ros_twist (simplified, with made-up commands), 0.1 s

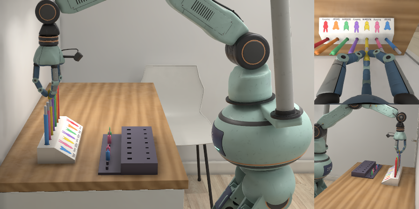R 613 64 192, 1 0 -100, 51 86 0, 7, tips 0 -11 146, 10 5 147, -10 6 147. Base. Camera 414 1594 558, -9 -96 -26, -100 9 2

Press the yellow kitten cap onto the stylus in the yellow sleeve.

twist: {linear: {x: 0.001, y: 0.000, z: -0.026}, angular: {x: 0.00, y: 0.00, z: 0.00}}
gripper: {position: 0.000}
thumb: {thumb_x: 0.000, thumb_y: 0.000, thumb_z: 0.000}
index: {index_x: 0.000, index_y: 0.000, index_z: 0.000}
middle: {middle_x: 0.000, middle_y: 0.000, middle_z: 0.000}
cmd_vel: {linear: {x: 0.000, y: 0.000}, angular: {z: 0.00}}
